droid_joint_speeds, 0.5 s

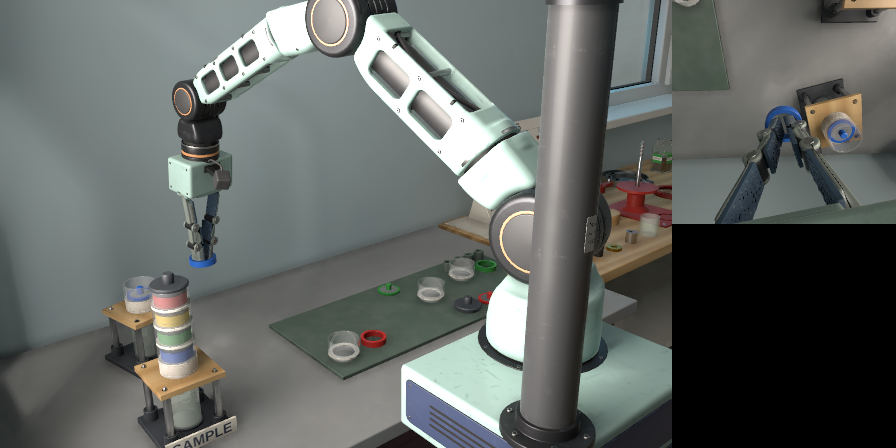R joints -14 46 -1 71 1 55 -1, 659 144 984, 13 2 -99, -24 97 -1, 15. Torso joints 389. Base. Camera -412 620 1436, 76 -55 -34, -60 -80 -3

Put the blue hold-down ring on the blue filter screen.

[-0.23, 0.54, -0.01, -1.00, -0.02, 0.46, 0.24, 0.89, 0.000, 0.000, 0.000, 0.000]
